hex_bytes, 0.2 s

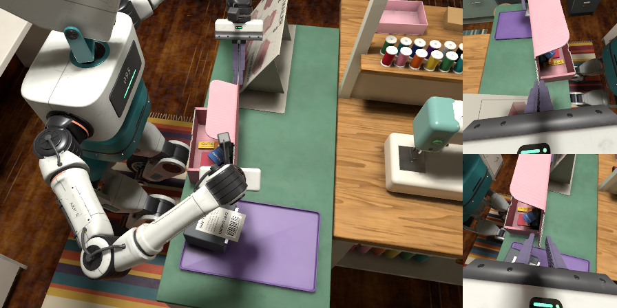R -15 849 429, 3 85 53, 100 0 -6, 30. L 1 847 730, -2 85 -53, -100 0 5, 2. Base. Camera 1016, -2 87 49, 100 2 0

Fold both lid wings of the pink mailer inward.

800800800800800800FF8800800800800800800FFF800800800
